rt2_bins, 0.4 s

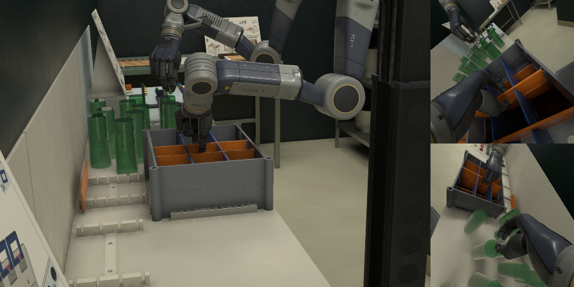R 466 -238 192, 0 0 -100, 42 91 0, 15, tips 15 32 124, 23 62 125, 6 62 125, -10 40 66, -22 39 59. L 435 100 101, 1 -10 -99, -1 99 -10, 14, tips 15 -32 124, 24 -61 125, 6 -62 125, -10 -41 62, -22 -40 57. Base. Camera 607 1367 475, -15 -95 -27, -99 17 -3

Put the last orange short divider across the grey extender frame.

0 128 128 128 128 128 128 217 128 128 128 128 128 128 128 128 128 128 128 128 128 128 128 128 128 140 128 128 128 218 128 128 128 128 128 128 128 128 128 128 128 130 128 128 130 128 128 128
